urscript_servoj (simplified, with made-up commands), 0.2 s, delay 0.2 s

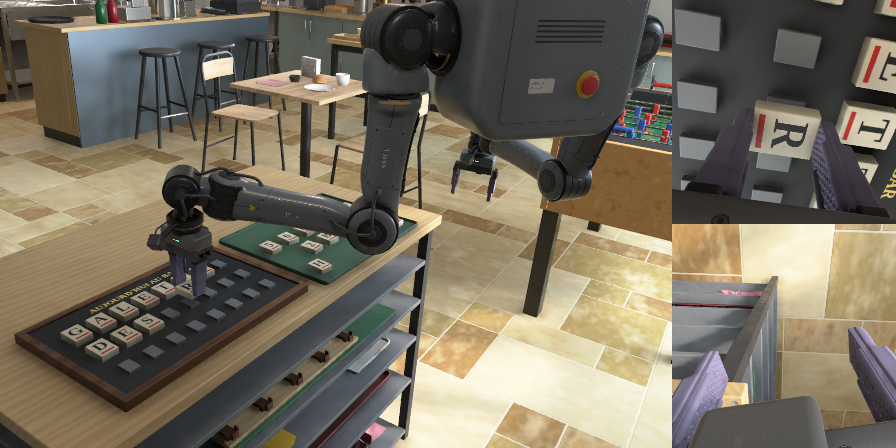R joints 11 1 0 89 10 -96 32, 508 -265 58, 7 0 -100, -67 -74 -5, 94. L joints -3 -1 65 105 13 -104 -132, 172 598 66, 1 -1 -100, 81 58 0, 45. Torso joints 559. Base. Camera -928 718 688, 85 -33 -41, -34 -94 5
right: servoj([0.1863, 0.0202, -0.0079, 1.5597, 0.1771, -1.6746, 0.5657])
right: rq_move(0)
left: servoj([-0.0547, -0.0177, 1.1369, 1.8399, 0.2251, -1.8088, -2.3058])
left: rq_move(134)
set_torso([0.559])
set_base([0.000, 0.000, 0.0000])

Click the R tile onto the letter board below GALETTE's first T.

right: servoj([0.1860, 0.0203, -0.0090, 1.5596, 0.1774, -1.6746, 0.5665])
left: servoj([-0.0531, -0.0205, 1.1414, 1.8145, 0.2219, -1.7790, -2.3081])
left: rq_move(159)
set_base([0.000, 0.000, -0.0001])
